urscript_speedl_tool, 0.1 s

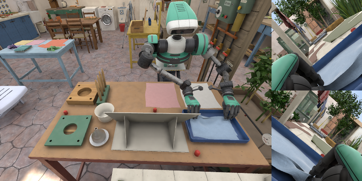R 354 657 523, 3 84 -55, 7 -55 -84, 0, tips 15 35 126, 22 49 125, 4 50 127, -12 47 122, -27 49 110. L 543 655 514, -11 84 -53, 20 54 81, 0, tips 14 -37 125, 20 -50 126, 4 -49 126, -13 -47 122, -27 -49 110. Base. Camera 696, -2 63 77, 100 3 0

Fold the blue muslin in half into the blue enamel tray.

speedl(in_tool([0.004, -0.023, 0.003, 0.04, -0.01, -0.01]), a=5) # right
rq_move(255) # right
set_thumb([0.000, 0.000, 0.000]) # right
set_index([0.000, 0.000, 0.000]) # right
set_middle([0.000, 0.000, 0.000]) # right
set_ring([0.000, 0.000, 0.000]) # right
set_little([0.000, 0.000, 0.000]) # right
speedl(in_tool([0.004, 0.019, 0.005, 0.00, 0.00, 0.00]), a=5) # left
rq_move(255) # left
set_thumb([0.000, 0.000, 0.000]) # left
set_index([0.000, 0.000, 0.000]) # left
set_middle([0.000, 0.000, 0.000]) # left
set_ring([0.000, 0.000, 0.000]) # left
set_little([0.000, 0.000, 0.000]) # left
set_base([0.000, 0.000, 0.00])
